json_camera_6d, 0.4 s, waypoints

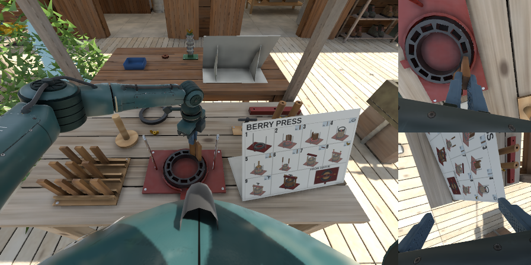R 459 -16 329, -1 36 93, -7 -93 36, 110. L -25 27 631, 0 66 75, 50 -65 58, 11. Base. Head 0 49. Camera 629, 0 -66 -75
{"right": {"position": [0.459, -0.016, 0.329], "rotation": [-0.998, 0.062, -0.032, -0.069, -0.932, 0.357], "gripper": 0.110}, "left": {"position": [-0.025, 0.027, 0.631], "rotation": [-0.869, -0.372, 0.328, 0.496, -0.651, 0.575], "gripper": 0.011}, "base": [0.000, 0.000, 0.000], "head": [0.000, 0.848]}

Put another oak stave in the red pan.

{"right": {"position": [0.459, -0.016, 0.329], "rotation": [-0.998, 0.062, -0.032, -0.069, -0.932, 0.357], "gripper": 0.110}, "left": {"position": [-0.025, 0.028, 0.631], "rotation": [-0.873, -0.366, 0.323, 0.488, -0.655, 0.576], "gripper": 0.028}, "base": [0.000, 0.000, 0.000], "head": [0.000, 0.847]}
